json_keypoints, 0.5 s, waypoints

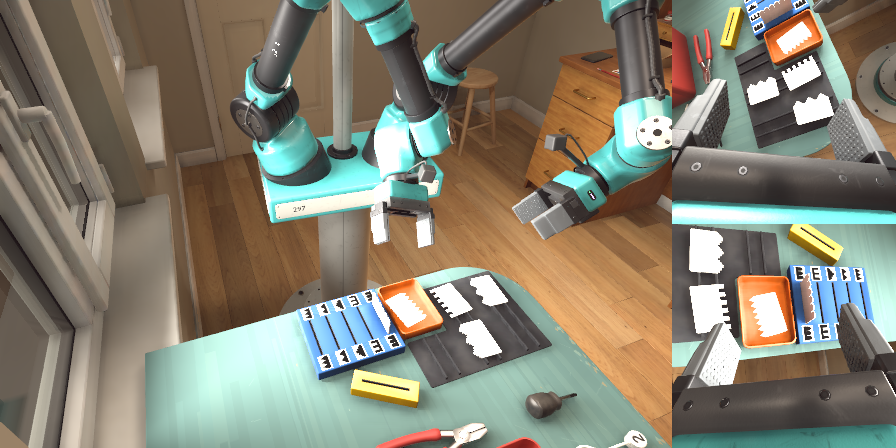R 469 -11 139, 79 -17 -59, 9 -92 38, 94. L 541 194 200, 0 -82 -58, -85 31 -43, 94. Camera 1018 -279 676, -74 18 -64, 24 97 -1
{"right": {"points": [374.9, 8.9, 209.9, 464.5, 41.0, 117.3, 474.3, -63.7, 160.1]}, "left": {"points": [541.9, 291.9, 269.2, 493.3, 211.5, 175.2, 589.7, 176.2, 224.7]}}

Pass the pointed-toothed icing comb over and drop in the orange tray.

{"done": true}
